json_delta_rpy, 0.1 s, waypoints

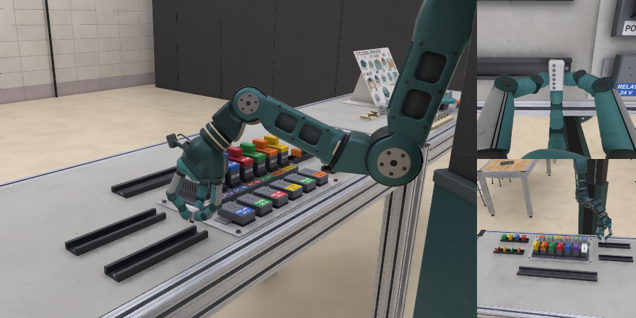R 282 369 863, 18 12 -98, 9 -99 -11, 13, tips 0 -18 150, 15 8 150, -9 5 149. Base. Camera -532 512 1245, 91 -26 -31, -27 -96 2

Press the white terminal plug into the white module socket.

{"arm": {"position": {"x": 49.1, "y": -8.2, "z": 46.6}, "rotation": {"roll": -0.1, "pitch": 0.1, "yaw": -0.1}, "grip": 0.08, "thumb": {"thumb_x": 0.0, "thumb_y": 25.2, "thumb_z": -15.1}, "index": {"index_x": -30.1, "index_y": -18.1, "index_z": -24.1}, "middle": {"middle_x": 23.2, "middle_y": -14.1, "middle_z": -19.1}}}
